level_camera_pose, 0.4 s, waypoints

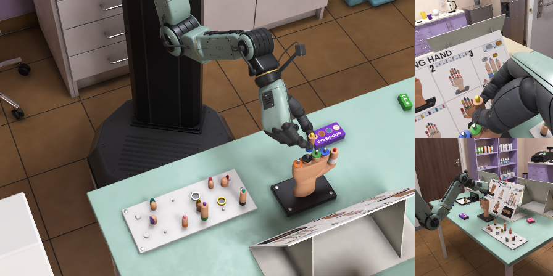R 262 1320 1010, 67 70 -22, -31 0 -95, 3, tips 20 40 149, 22 71 150, 8 54 76, -13 52 67. Base. Camera 1562, 1 79 61, 100 -1 0
R565830502567570478469500405003t500500500i500500500m500500500r500500500 B500500500

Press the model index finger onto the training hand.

R576831506567571478469500405000t502513496i502488496
